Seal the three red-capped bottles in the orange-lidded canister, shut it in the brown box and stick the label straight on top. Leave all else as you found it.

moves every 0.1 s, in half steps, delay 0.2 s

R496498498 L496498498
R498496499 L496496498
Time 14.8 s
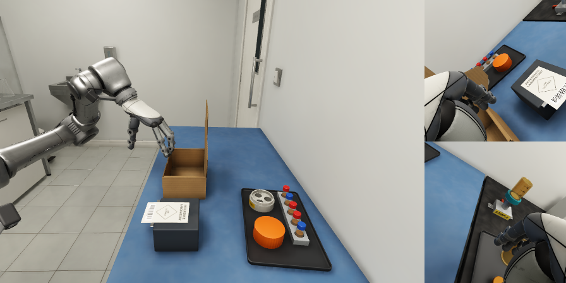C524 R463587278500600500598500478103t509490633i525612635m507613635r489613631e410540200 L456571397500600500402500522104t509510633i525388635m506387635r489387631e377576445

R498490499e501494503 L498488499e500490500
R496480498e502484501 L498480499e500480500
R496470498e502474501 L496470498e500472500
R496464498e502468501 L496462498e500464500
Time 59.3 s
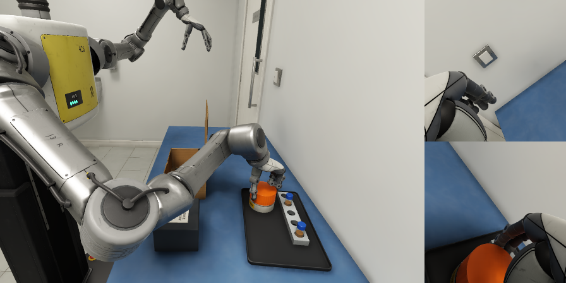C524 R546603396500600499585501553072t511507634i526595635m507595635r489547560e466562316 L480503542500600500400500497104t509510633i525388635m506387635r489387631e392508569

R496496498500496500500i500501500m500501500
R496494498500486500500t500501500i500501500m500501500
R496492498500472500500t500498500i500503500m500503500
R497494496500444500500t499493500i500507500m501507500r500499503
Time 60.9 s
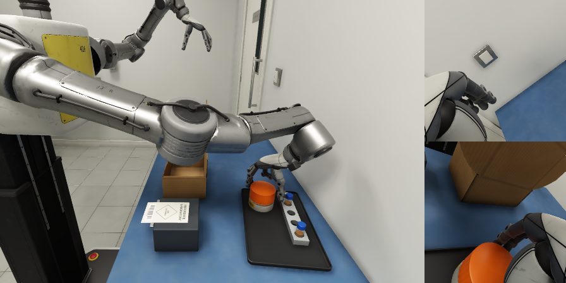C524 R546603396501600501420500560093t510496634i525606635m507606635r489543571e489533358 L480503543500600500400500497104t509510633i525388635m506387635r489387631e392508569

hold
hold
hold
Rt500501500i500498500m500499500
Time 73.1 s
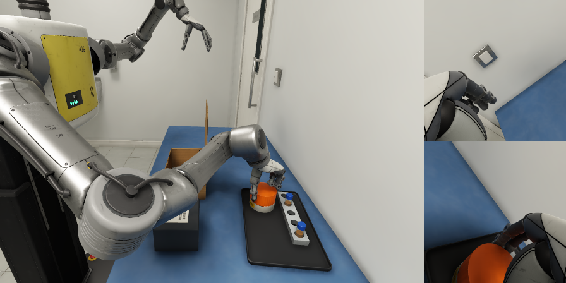C524 R546604396500600500585500553072t512508634i527596635m506596635r489547560e469556313 L480503543500600500400500497104t509510633i525388635m506387635r489387631e392508569

Rt501520498i498489500m500490499
R496502498t500503500i500498500m500498500
R496500498500498500500t500499500i500501500m500501500
R496498498500496500500
R496494498500492500500t500500501i500501500m500501500
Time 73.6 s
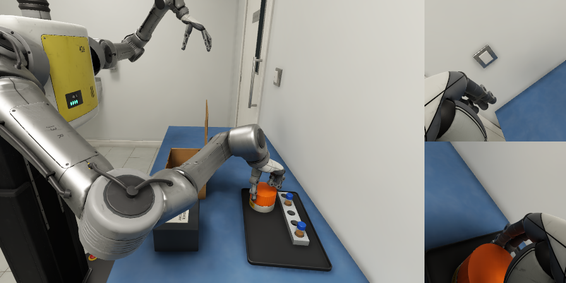C524 R546604396500600500585501553074t511506634i527597635m506596635r489547560e469556313 L480503542500600500400500497104t509510633i525388635m506387635r489387631e392508569

R496492498500484500500t500499500i500501500m500501500
R499492497500466500500t500497500i500504500m500504500
R499496497500434500500t499492499i500507500m500508500r500498504
R499498497500410500500t499491499i499508500m501510500r500499505
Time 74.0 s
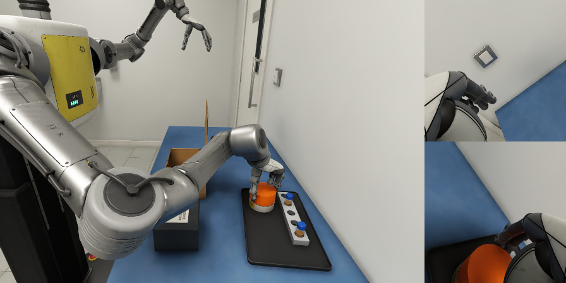C524 R545604396500600499579501561077t511504634i527599635m506598635r489547560e470553312 L480503542500600500400500497104t509510633i525388635m506387635r489387631e392508569

R500496496502402501500t499494500i499505500m501506500r500499506
R499496497502400501500i499501500m500501500r500499506
R499494502502398501500r500499505
R499494502502396501500r500498504
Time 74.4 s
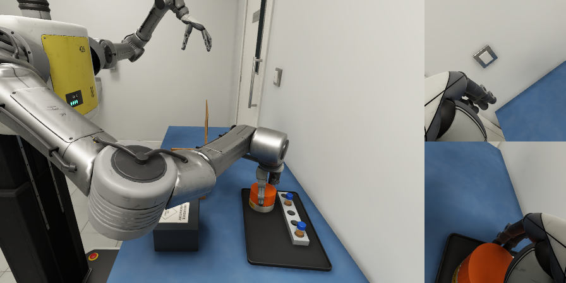C524 R546604395500600498526501596095t510496633i526607635m507608635r489545566e478540315 L480503542500600500400500497104t509510633i525388635m506387635r489387631e392508569

R497494501501396503500
R496494500499400502500
R495494502499414502500
R496496500499428502500
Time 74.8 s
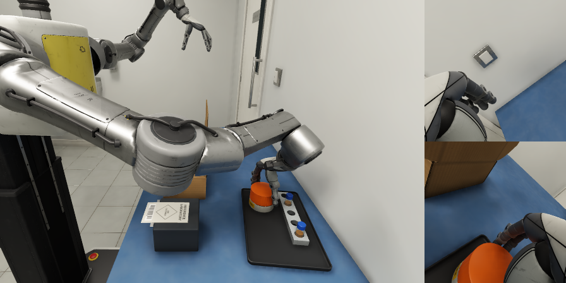C524 R546604396501600500453500588094t510496634i526606635m506607635r489543571e487536337 L480503542500600500400500497104t509510633i525388635m506387635r489387631e392508569

R495498497497438501500
R492496498497462501500
hold
hold
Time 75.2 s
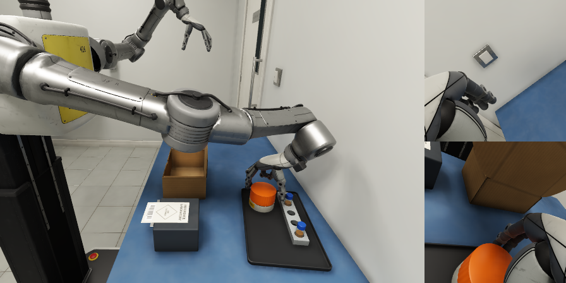C524 R546604396501600501416500554094t510496634i526606635m506607635r489543571e490531362 L480503543500600500400500497104t509510633i525388635m506387635r489387631e392508569

hold
hold
Rt500501500i500499500m500499500
Rt501504500i500495500m500496500
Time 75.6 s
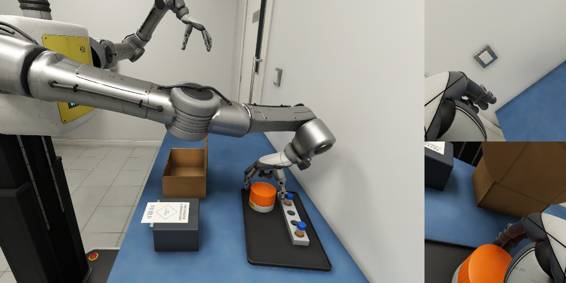C524 R546603396500600500415500552094t510496634i526606635m506607635r489543571e490531363 L480503542500600500400500497104t509510633i525388635m506387635r489387631e392508569

R493498497500502500500t501507500i500492500m500492500
Rt502509500i500490500m500490500
Rt502510500i500490500m500489500
Rt502511500i500499500m501500500
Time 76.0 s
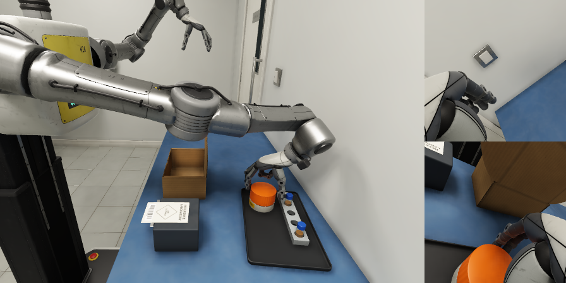C524 R546604396500600500415500553082t511501634i526600635m506601635r489543571e490531363 L480503543500600500400500497104t509510633i525388635m506387635r489387631e392508569

R494498499t500506500i500497500m500498500
R492504498t501520499i499490500m500491499r500501498
R492508498501504498500t502532497i498481500m500482498r500500497
R495508497499526497500t502537495i498480499m500481497r500500497e502510436
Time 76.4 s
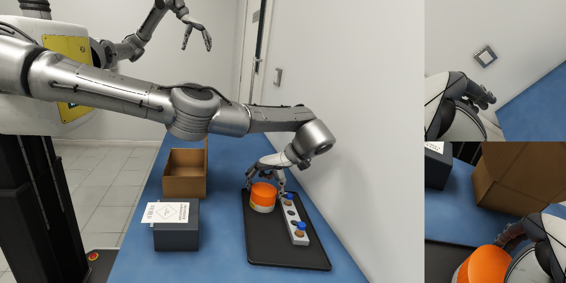C524 R546604396500600500415500553075t511506634i526597635m507598635r489543571e489531365 L480503542500600500400500497104t509510633i525388635m506387635r489387631e392508569

R494508495500548500500t503539494i498478499m500480497r500500497e498514397
R494508495502560501500t503539494m499481497r500500497e491518389
R495508496502574501500t503539494i498480499r500500497e479524381
R495508496500592500500t503539494r500500497e465522368
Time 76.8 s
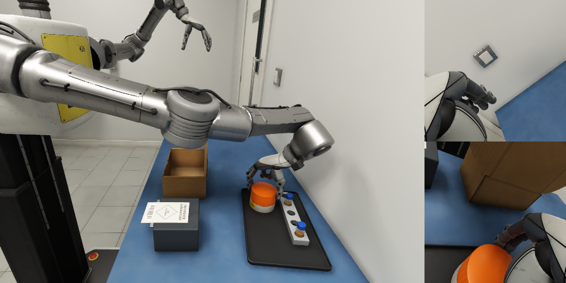C524 R546604396501600499430501571072t511506634i526594635m507595635r489544567e489533346 L480503542500600500400500497104t509510633i525388635m506387635r489387631e392508569

R494508495501602498500t503539494r500501497e460516370
R494510495501604498500t503539493r500501497
R495510496503600499500t503539493
R493510497503596499500t503539494r500501498e460524435
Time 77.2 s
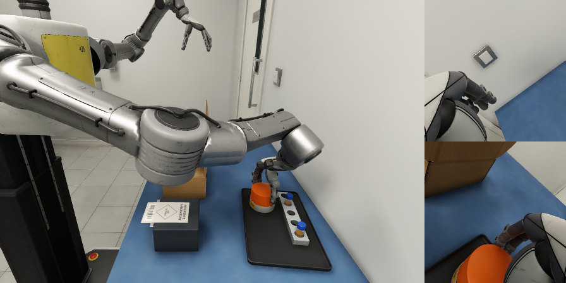C524 R546604396501600498490502599071t511507634i526595635m506595635r489544563e482535320 L480503542500600500400500497104t509510633i525388635m506387635r489387631e392508569

R492510498503592499500t503539494i498479499e451578463
R494508499502598501500t503539494r500501499e446612492
R494508499500602500500t503539493r500501499e455606516
R494508499501570498500t503539493
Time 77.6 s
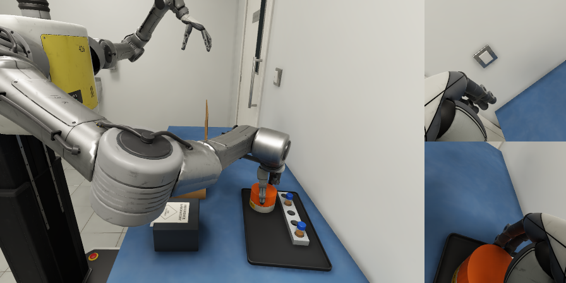C524 R546604396499600499557501582071t511507634i526595635m506595635r489545561e473547311 L480503542500600500400500497104t509510633i525388635m506387635r489387631e392508569

R494506499499530497500t503539493
Rt503539493
R496506498500500500500t503539493
Rt503539493
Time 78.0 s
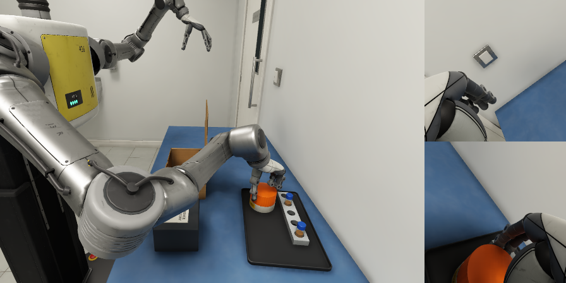C524 R546604396500600499585500552071t511507634i527595635m506595635r489546560e469555313 L480503543500600500400500497104t509510633i525388635m506387635r489387631e392508569

Rt503539493
R496504500t503539494
R496484500t503539494
R496456500t503539493
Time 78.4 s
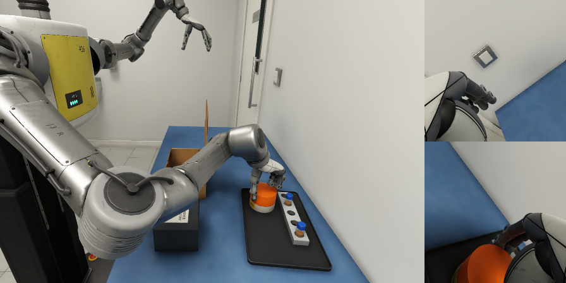C524 R546604396500600500585500553071t511507634i527595635m506595635r489546560e469555313 L480503542500600500400500497104t509510633i525388635m506387635r489387631e392508569

R496430503500494500500t503539493
R497416507500488500500t503539493
R497406516500478500500t503539494
R496400522500470500500t503539494
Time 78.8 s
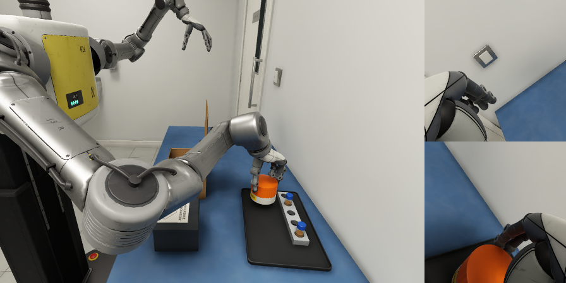C524 R546592397500600499583500556071t511507634i527595635m506595635r489546560e472549311 L480503542500600500400500497104t509510633i525388635m506387635r489387631e392508569

R496398527500466500500t503539493
R497398530500464500500t503539493
R497396530502462501500t503539493
R495396529502462501500t503539494
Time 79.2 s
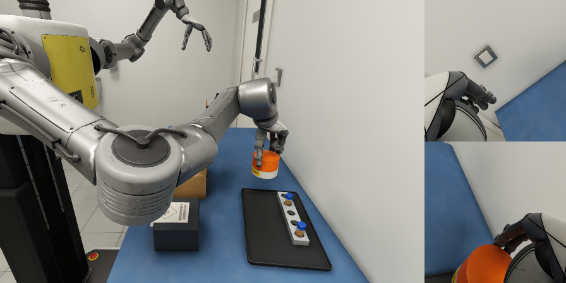C524 R545571403500600499567501574071t511507634i527595635m506595635r489546560e479535312 L480503542500600500400500497104t509510633i525388635m506387635r489387631e392508569

R495396529500462500500t503539494
R495396529500464500500t503539493
R497396530500464500500t503539493
R497398530502464501500t503539493
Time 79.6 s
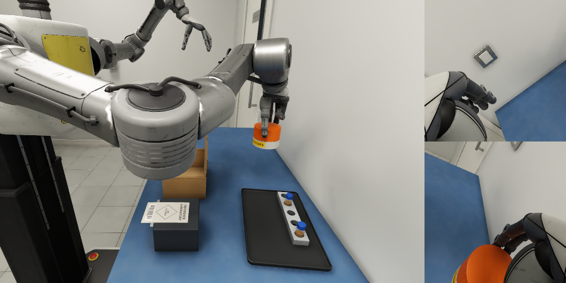C524 R545549410501600499543501590071t511507634i527595636m506595635r489546560e484520318 L480503542500600500400500497104t509510633i525388635m506387635r489387631e392508569

R496404527501464503500t503539494
R495412524500468500500t503539494
R495428520500474500500t503539494e514450544 Le498496499
R496446513500482500500t503539493
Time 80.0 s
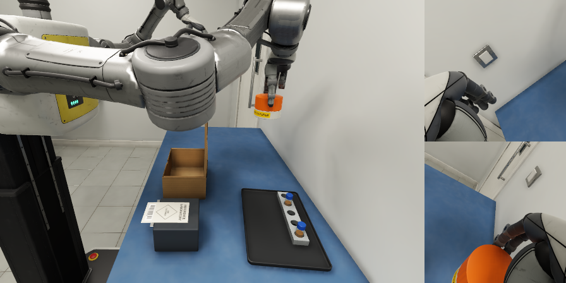C524 R544529416500600499518501598071t511507634i527595636m506595635r489546560e489508328 L480503543500600500400500497104t509510633i525388635m506387635r489387631e392508569

R497468505500490500500t503539493
R498486499t503539494
Rt503539494
Rt503539494
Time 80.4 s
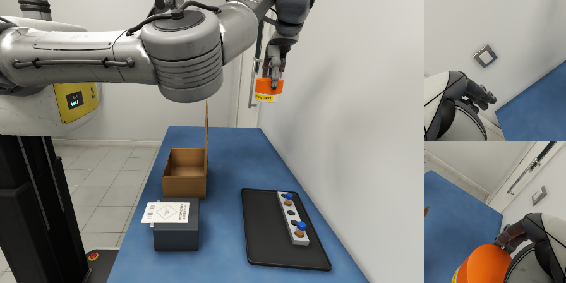C524 R544522418500600499509501600071t511507634i527595636m506595635r489546560e490502332 L480503543500600500400500497104t509510633i525388635m506387635r489387631e392508569

Rt503539494
Rt504539494
Rt504539493 B498500500
Rt504539493 B490501501
Rt504539494 B478503501
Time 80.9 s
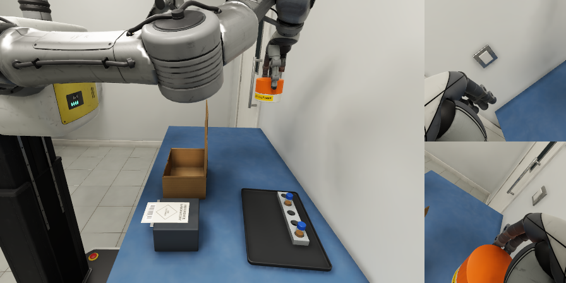C524 R544522418500600499509501600071t511507634i527595636m506595635r489546560e490502332 L480503543500600500400500497104t509510633i525388635m506387635r489387631e392508569

Rt504539494 B465505501
Rt504539494 B454506502
Rt504539494 B446507502
Rt504539494 B440508502
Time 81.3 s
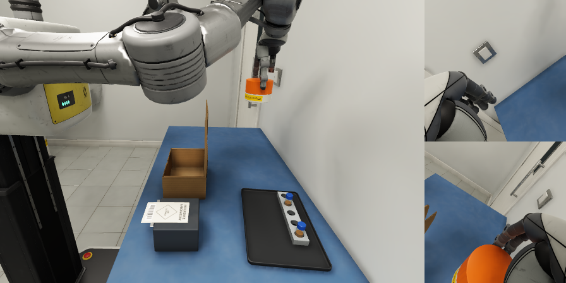C524 R531522421500600499509501600071t511507634i527595636m506595635r489546560e477502334 L466503544500600500400500496104t509510633i525388635m506387635r489387631e377509570

Rt504539494 B437508503
Rt504539494i497479498 B436508503
Rt504539494 B438508503
Rt504539493 B443507502
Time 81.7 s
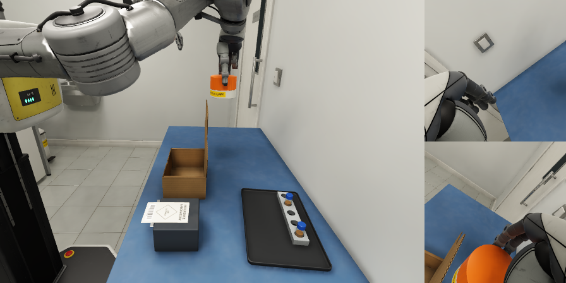C524 R503522424500600499508501600071t511507634i527595635m506595635r489546560e450502338 L438503548500600500400500496104t509510633i525388635m506387635r489387631e349508573

Rt504539493 B449506502
Rt504539493 B458506502
Rt504539493 B468505502
Rt504539493 B480502501
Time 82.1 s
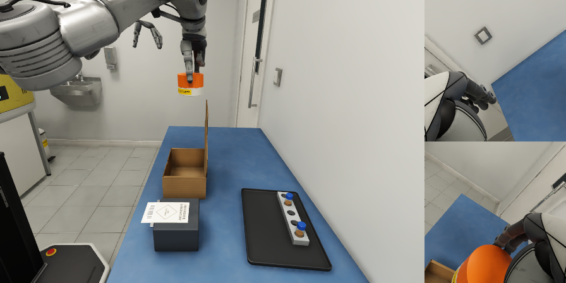C524 R480521427501600499507501600071t511507634i526595635m506595635r489546560e429502340 L414502550500600500400500495104t509510633i525388635m506387635r489387631e326507575

Rt504539494
Rt504539494
Rt504539493
Rt504539493
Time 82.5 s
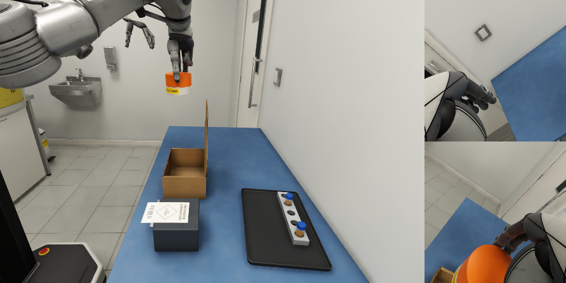C524 R476522428500600499507501600071t511507634i526595635m506595635r489546560e424502341 L409503551500600500400500495104t509510633i525388635m506387635r489387631e320507575

Rt504539493
Rt504539493
Rt504539493
Rt504539493
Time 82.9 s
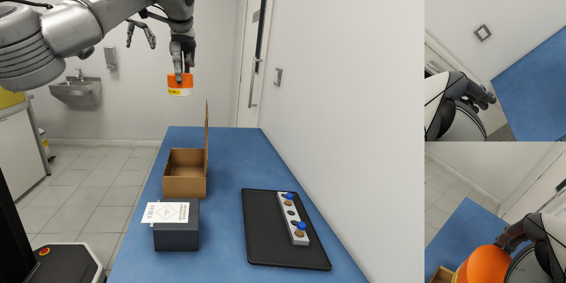C524 R476522428500600499507501600071t511507634i526595635m506595635r489546560e424502341 L409503551500600500400500495104t509510633i525388635m506387635r489387631e320508575

Rt504539493
Rt503539493
Rt503539493
Rt503539493
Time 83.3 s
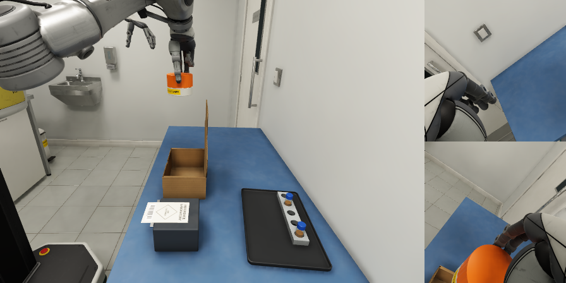C524 R476522428500600499507501600071t511507634i526595635m506595635r489546560e424502341 L410503550500600500400500495104t509510633i525388635m506387635r489387631e320508575

Rt503539493
Rt503539493
Rt503539493
Rt503539494 Li499500500m500503500
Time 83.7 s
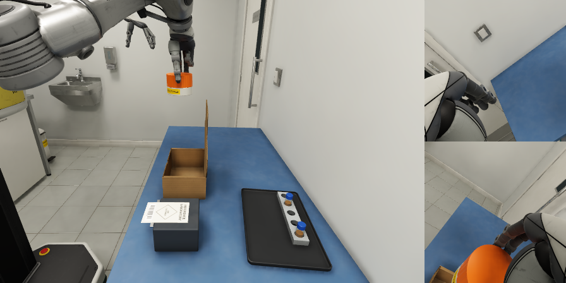C524 R476522428500600499507501600071t511507634i526595635m506595635r489546560e424502341 L409503551500600500400500495104t509510633i525388635m506387635r489387631e320508575

Rt503539494 Li497500500m499521497r499514501
Rt503539493 Li494500500m499551481r499542493
Rt503539493 Li493500500m500559455r500565465
Rt503539493 Lm501540451r501551445
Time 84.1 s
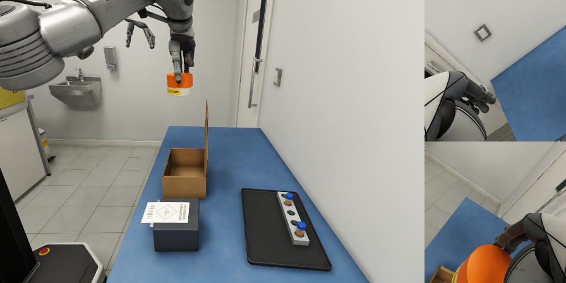C524 R476522428500600499507501600071t511507634i526595635m506595635r489546560e424502341 L409503551500600500400500495093t509510633i522388635m506413631r488405632e320508575

Rt503539494 Lm501515466r502526453
Rt503539494 Lr501505477
Rt503539493 Lm500500496r501501493
Rt503539493i498480498 L497498496t500497501i499501500r500499495
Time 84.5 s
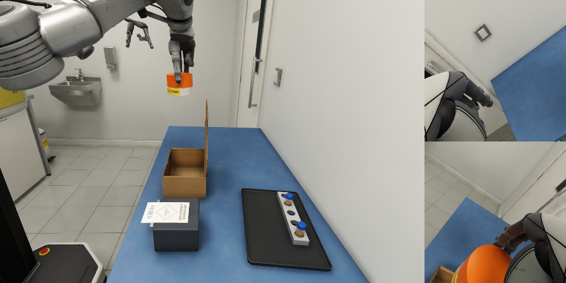C524 R476522428500600499507501600071t511507634i526595635m506595635r489546560e424502341 L409503551500600500400500495073t509510633i517389635m506453582r489457576e320508575

R484514497500490500500t503539493 L507508481490502502500t500494501i499504501m500500499
R468536493500478500500t503539494 L522522458477504507500t500498501i499500500
R455558492500466500500t503539494 L536534438465508508500t500498501i500499500
R446570492502460501500t503539494 L545542424458508509500t500502500i500497499
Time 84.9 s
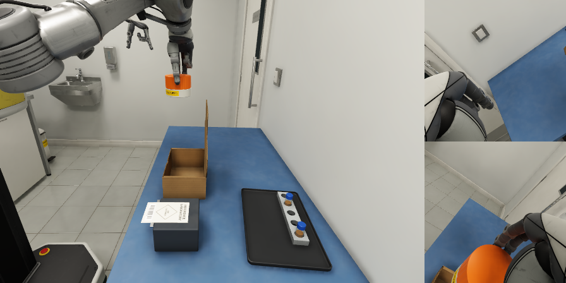C524 R473526428500600499499501600071t511507634i526595635m506595635r489546560e423505339 L412505546497600492400497496066t509506634i516394636m506453580r489456572e321507575

R442574492502458501500t503539494 L550550418453508511500
R444570493500460500500t503539494 L550550418452510513500
R453558495500466500500t503539494 L549550417451510510500
R464542496501474503500t503539494 L549550417451508510500e563566497
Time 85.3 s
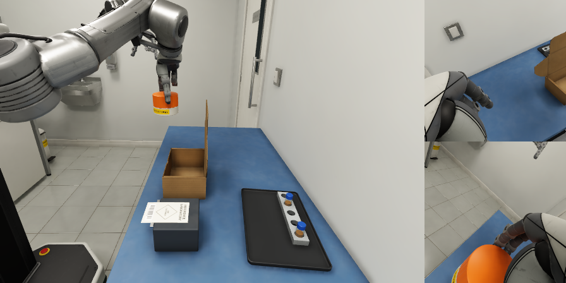C524 R462541426501600500470500595071t511507634i526595635m506595635r489546560e422517336 L422515529487591461401488506069t509507634i516391635m506453580r489456571e327504575

R478524496501484503500t503539494 L551552416451508510500e576590490
R490508497t503539494 L552554414451508510500
Rt503539494 L551554411451508510500
Rt503539494 L549552411451508510500
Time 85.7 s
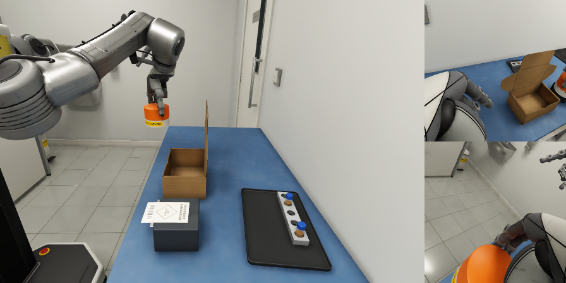C524 R457548426500600501458500591071t511507634i526595635m506595635r489546560e422521336 L433526510476571433403483517069t509507634i516391635m506453580r489456571e341520573

Rt503539494 L549554411453510511500
Rt503539494 L549556411453510511500
Rt503539494 L550556409452508513500
Rt503539494 L550556409452508513500
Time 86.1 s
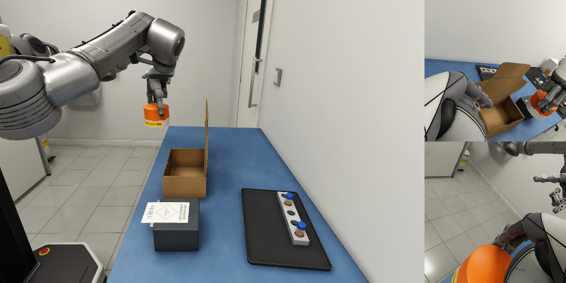C524 R457548426500600500458500591071t511507634i526595635m506595635r489546560e422521336 L444537491465541416406484531069t509507634i516391635m506453580r489456571e356542563

Rt503539494 L548554408453508511500
Rt503539494 L548556408453508511500
Rt503539494 L548556408452508513500
R497498496t503539494 L548554408452508513500
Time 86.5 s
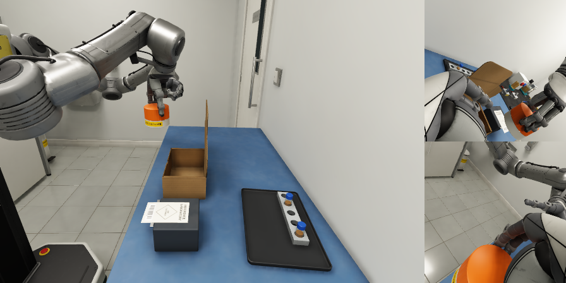C524 R457548426500600500458500591071t511507634i526595635m506595635r489546560e422521336 L455547472457506410410488542069t509507634i516391635m506453580r489456571e369562545

Rt503539494 L548554408455508512500
Rt503539494 L546554409456506512500
Rt503539494 L527542411464506510500
Rt503539494 L503530415475504506500
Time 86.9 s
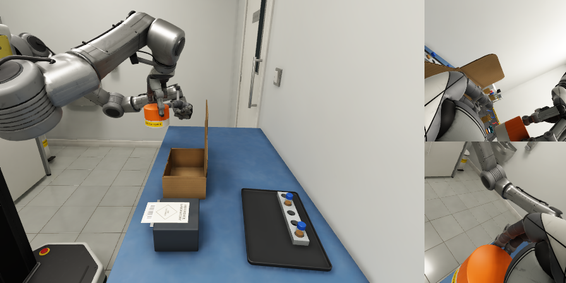C524 R457548426500600500458500591071t511507634i526595635m506595635r489546560e422521336 L466558454452471417414496551069t509507634i516391635m506453580r489456571e380576520

Rt503539494 L484514426488502503500e501518447
Rt503539494 L469502439495500502500e488518474
Rt503539494 L463498447
Rt502539494i499480499 L463498447
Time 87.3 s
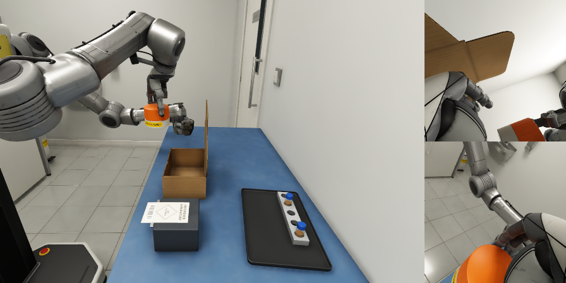C524 R457548426500600501458499591071t511507634i526595635m506595635r489546560e422521336 L464562438451459423415500553069t509507634i516391635m506453580r489456571e380581507

Rt502539494 L471490455
Rt502539494 L478482467
Rt502539494 L484482482
Rt503539494 L492490494
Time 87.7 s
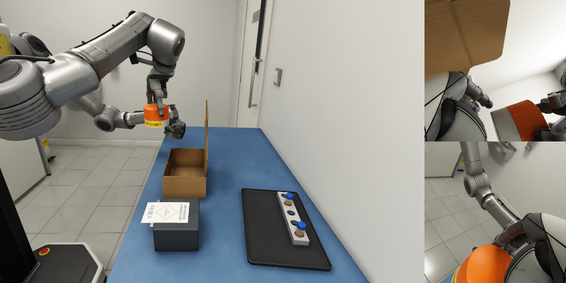C524 R457548426500600501458499591071t511507634i527595635m506595635r489546560e422521336 L458560428451459423415500553069t509507634i516391635m506453580r489456571e376585506

Rt503539494
Rt503539494
Rt503539494 L498498499
Rt503539494
Rt503539494
R496496500t503539494 L495496497
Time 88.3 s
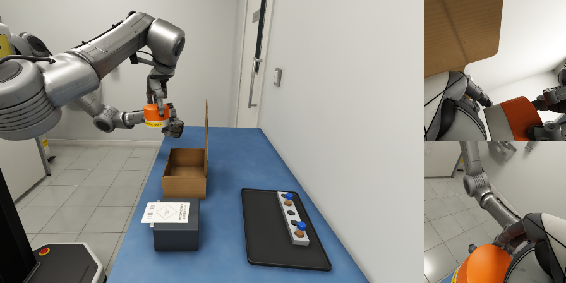C524 R457548426500600501458499591071t511507634i527595635m506595635r489546560e422521336 L458559427451459423415500553069t509507634i516391635m506453580r489456571e376585506

Rt503539494
Rt503539494
Rt503539494 L497498501
Rt503539494
Rt503539494 Lt500498500i500504500
Rt503539494i497480499 Lt501495500i500507500
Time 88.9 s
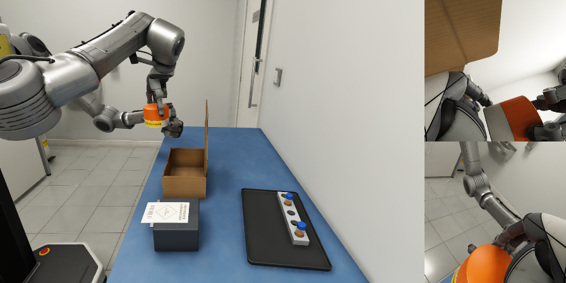C524 R457548426500600501458499591071t511507634i527595635m506595635r489546560e422521336 L457559427451459423415500553069t509507634i516391635m506453580r489456571e376585506

R498498499498502499500t503539494 Lt501492500i500509500
Rt503539494 Lt501491500i500510500
Rt503539494 Lt502490500i500510500
Rt503539494 Lt502490500i500504500
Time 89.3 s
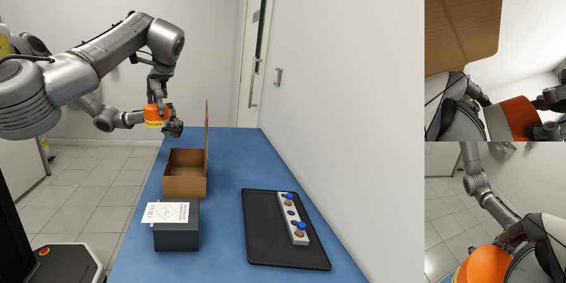C524 R457548426500600500459500591071t511507634i526595635m506595635r489546560e422521336 L457559427451459423415500553056t510499634i516401635m506453580r489456571e376585506

R496498498500508500500t503539494 Lt500497500
R496498498500536500500t503539494 Lt500487500i501517500m500500498r500500498
R496496498501560498500t503539494e486502456 Lt501473498i502531497m500500496r500500497
R496496498501572498500t503539494 Lt502463496i503539495r500500497
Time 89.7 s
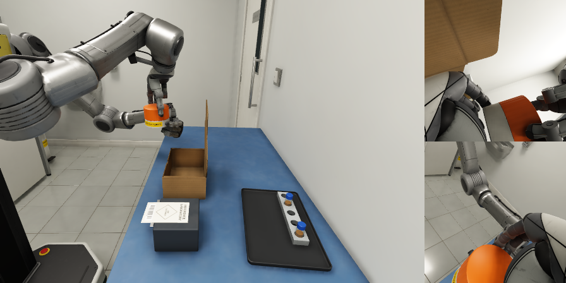C524 R457548426500600500469500595071t511507634i526595635m506595635r489546560e421521334 L457559427451459423415500553051t511495634i516403635m506453580r489456571e376585506

R495498497501572498500t503539494 Lt502464496m500500497r500500497
R496498498503566499500t503539494 Lt502462494i504540493m501500497r500500497
R497498501502560501500t503539494 Lt502462494i504539493m501500497r500500497
R498498499500558500500t503539493i497479498 Lt502461494m500500497r500500497
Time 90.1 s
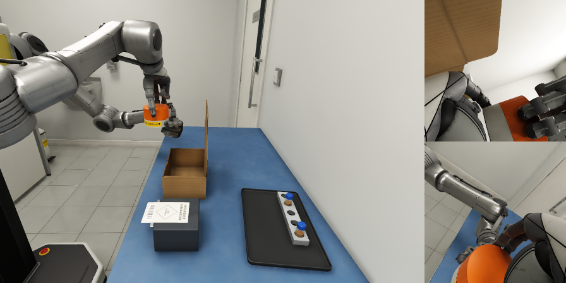C524 R457548426500600500519500598071t511507634i527595636m507595635r489546560e418522325 L457559427451460423416500554049t511495634i516405635m507453575r489456567e376585506

R497498501500558500500t503539493 Lt502462494m500500497r500499497
R496496500501560498500t504539494 Lt502462495m500500497r500499497
R496496498500554500500t504539494 Lt502462495m500500497r500499497
R497498496498532499500t504537494m499480497 Lt502463495m500499497
